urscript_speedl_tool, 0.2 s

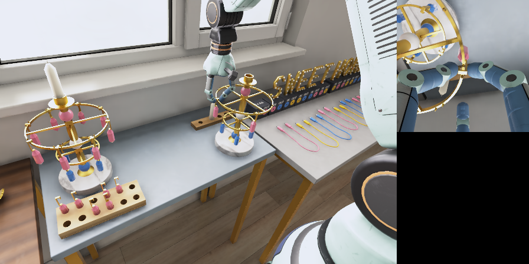R 86 362 648, 4 100 1, -98 4 18, 43, tips 0 -15 147, 12 8 147, -51 30 147. Base. Camera 574, 4 62 78, 100 -7 0

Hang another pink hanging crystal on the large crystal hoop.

speedl(in_tool([0.000, 0.000, 0.000, 0.00, 0.00, 0.00]), a=5)
rq_move(171)
set_thumb([0.000, -0.009, 0.000])
set_index([0.003, 0.007, 0.000])
set_middle([0.000, 0.000, 0.000])
set_base([0.000, 0.000, 0.00])
